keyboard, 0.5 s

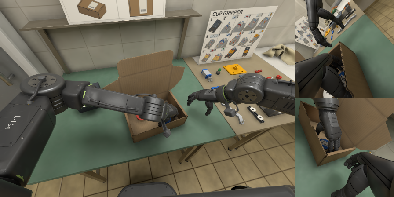R 215 434 300, 0 100 -1, -75 1 66, 69, tips 13 -1 104, 18 80 105, 3 80 105, -11 80 102, -24 80 90. L 86 482 271, -7 99 8, -81 0 -59, 68, tips 12 1 105, 18 -79 105, 3 -80 105, -11 -80 103, -23 -81 89. Base. Camera 1356, 0 77 63, 100 0 0

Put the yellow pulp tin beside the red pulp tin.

R> d85 f7 w11 e19 x1 L> a41 r78 s6 e2 l1
